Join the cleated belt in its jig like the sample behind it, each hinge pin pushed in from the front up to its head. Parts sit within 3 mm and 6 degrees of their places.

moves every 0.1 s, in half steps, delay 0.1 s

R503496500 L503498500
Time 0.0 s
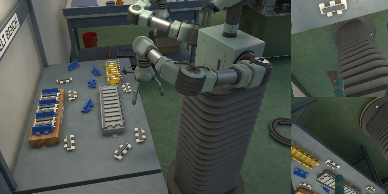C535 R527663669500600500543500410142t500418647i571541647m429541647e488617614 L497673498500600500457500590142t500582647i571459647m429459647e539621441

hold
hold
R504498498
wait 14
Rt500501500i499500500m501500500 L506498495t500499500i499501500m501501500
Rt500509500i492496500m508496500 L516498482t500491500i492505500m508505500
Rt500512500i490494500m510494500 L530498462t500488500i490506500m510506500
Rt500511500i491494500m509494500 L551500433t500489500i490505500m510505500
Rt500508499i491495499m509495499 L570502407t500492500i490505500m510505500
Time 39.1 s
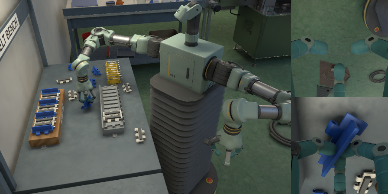C535 R412724554500600500402500520004t500487632i505505632m493505631e431652621 L574695417500600500428500569037t500527633i523487632m477486632e642648432

R559422436500544500500
R582444414500562500500
R598466396500576500500t500505497
R605482386501584498500
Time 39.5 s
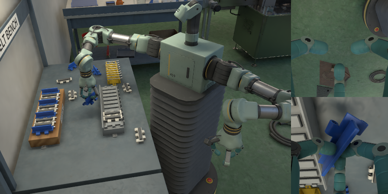C535 R422712543500600500410500545003t500487632i505505632m493505631e429646615 L574695417500600500428500569037t500527633i523487632m477486632e642647433

R609492381500586500500
R610494382500586500500e479500359
R609494384500586500500
R602498394498580499500
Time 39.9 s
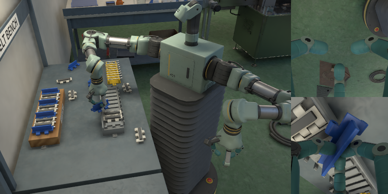C535 R442711521500600501447499585003t500487632i505505632m493505631e424645588 L574695417500600500428500569037t500527633i523487632m477486632e642647433

R587504407498570499500
R568514431498554499500
R545524456498536499500
R524524478497520500500
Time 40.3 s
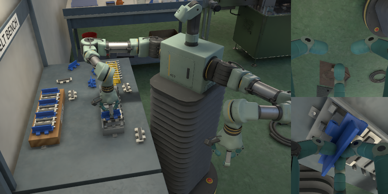C535 R455713507500600501479499598003t500487632i505505632m493505631e424649570 L574695416500600500428500569037t500527633i523487632m477486632e642648433

hold
hold
hold
hold
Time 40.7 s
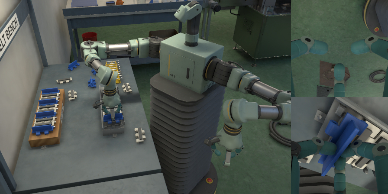C535 R456715506500600500483500598003t500487632i505505632m493505631e425650569 L574695417500600500428500569037t500527633i523487632m477486632e642648433

R498504503507500500500
R498510503512500501500
R498514503512500501500
R499518504
R500520503
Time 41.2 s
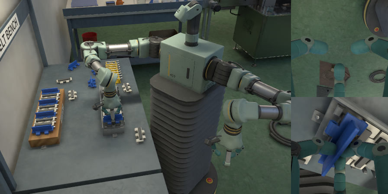C535 R456717506500600505482495598003t500487632i505505632m493505631e425650566 L574695417500600500428500569037t500527633i523487632m477486632e642648433

R500522503
R500518503
R499516504
R500510503
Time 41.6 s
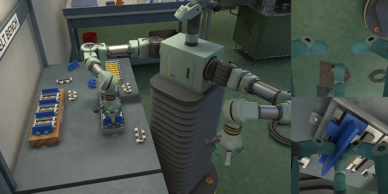C535 R456721506499600506482494598003t500487632i505505632m493505631e425653565 L574695417500600500428500569037t500527633i523487632m477486632e642648433

hold
hold
hold
Rt500504498i496496496m504497497
Rt500501499i499499499m501499499
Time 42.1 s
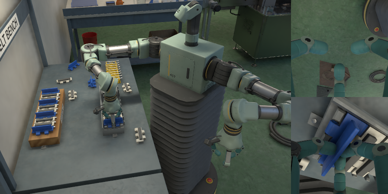C535 R456722506499600506483494598003t500487632i505505632m493505631e425653565 L574695417500600500428500569037t500527633i523487632m477486632e642648433

Rt500499500i501500500m499500500
Rt500498500i502501500m498501500
Rt500497500i503502500m497502500
Rt500496500i504502500m496502500
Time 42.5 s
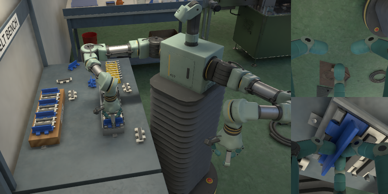C535 R456722506499600506482494598007t500485633i507505633m491506632e425653565 L574695417500600500428500569037t500527633i523487632m477486632e642648433

Rt500488501i514508500m488506501
Rt500489501i515507500m487507501
Rt500493500
hold
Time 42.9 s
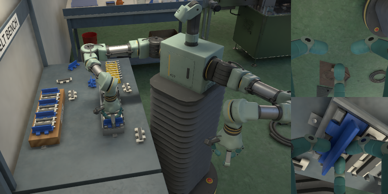C535 R456722506499600506482494598032t500473633i519512632m480512632e425653565 L574695417500600500428500569037t500527633i523487632m477486632e642648433

hold
hold
R500496503
R500488503
R498476503
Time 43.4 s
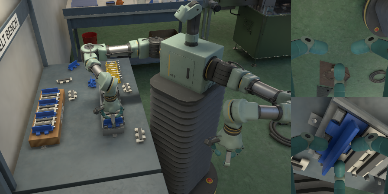C535 R456722506499600506482494598038t500473633i523513632m477514633e425653565 L574695417500600500428500569037t500527633i523487632m477486632e642648433

R495462506
R486450512
R460442528498496499500
R430440545497492500500
